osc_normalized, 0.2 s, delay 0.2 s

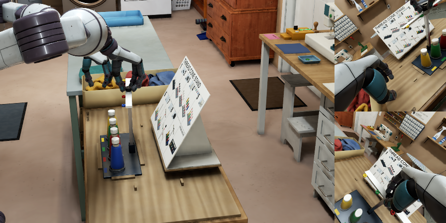R 677 -2 288, 0 0 -100, 95 31 0, 14, tips 27 39 153, 34 73 154, 8 73 153. L 571 329 186, 0 -1 -100, -98 21 -1, 36, tips 22 -30 154, 34 -86 155, 9 -86 155. Base. Camera 563 -1747 971, 13 90 -41, 99 -15 -2

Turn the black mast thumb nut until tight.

[0.000, 0.000, 0.000, 0.007, 0.008, 0.010, 0.99, -0.008, 0.001, 0.000, 0.000, 0.000, 0.000, 0.000, 0.000, 0.000, 0.000, 0.000, 0.000, 0.000, 0.000, 0.000, 0.39, 0.000, 0.000, 0.000, 0.000, 0.000, 0.000, 0.000, 0.000, 0.000, 0.000, 0.000, 0.000]
